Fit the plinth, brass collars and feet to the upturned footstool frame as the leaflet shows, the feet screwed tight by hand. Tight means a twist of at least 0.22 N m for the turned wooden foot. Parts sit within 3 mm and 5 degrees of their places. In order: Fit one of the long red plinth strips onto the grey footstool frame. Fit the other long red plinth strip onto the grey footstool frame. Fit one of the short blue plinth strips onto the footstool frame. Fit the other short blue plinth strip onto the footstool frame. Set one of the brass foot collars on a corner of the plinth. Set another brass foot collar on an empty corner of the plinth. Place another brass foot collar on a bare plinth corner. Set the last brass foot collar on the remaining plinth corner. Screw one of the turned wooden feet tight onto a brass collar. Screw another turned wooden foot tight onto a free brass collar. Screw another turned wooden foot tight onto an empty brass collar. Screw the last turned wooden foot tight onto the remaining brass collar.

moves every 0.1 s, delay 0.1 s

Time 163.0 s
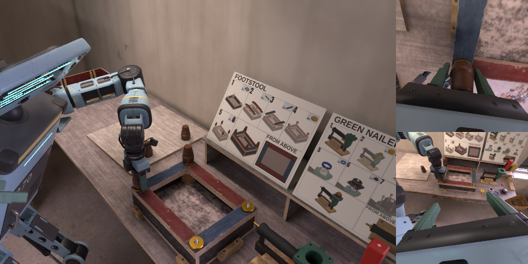C533 R404616375564556553575472440110e350650308 L444701475499600501573501432057e433631549

hold
hold
hold
L499500500500502500481
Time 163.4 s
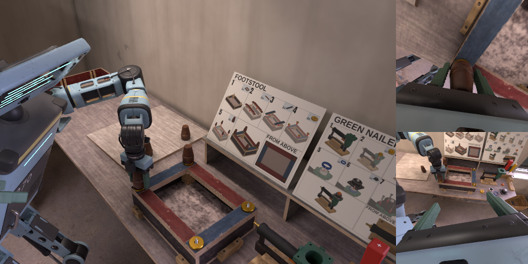C533 R404616375564556553575472440110e350650308 L444701475499600501585501447057e433631549

L499500500500506500500
L500500500500525500500e500498499
L500500500500545500500
L500500500500554500500
